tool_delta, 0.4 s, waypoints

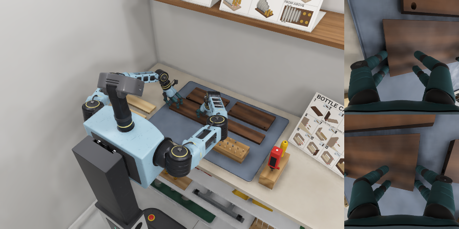R 95 1259 1223, -17 95 28, 78 30 -55, 53, tips 19 -33 131, 19 36 131, -19 36 131, -19 -33 131. L -78 1259 1354, 31 95 -9, 73 -30 -61, 53, tips 19 33 131, 19 -36 131, -19 -36 131, -19 33 131. Base. Camera 1291, -6 71 71, 100 8 0

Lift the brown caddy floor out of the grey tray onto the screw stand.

R500495503501500500485t500500500i500493500m500492501r500500500 L500505504499500500485t500500500i500507500m500509500r500500500 B500500500
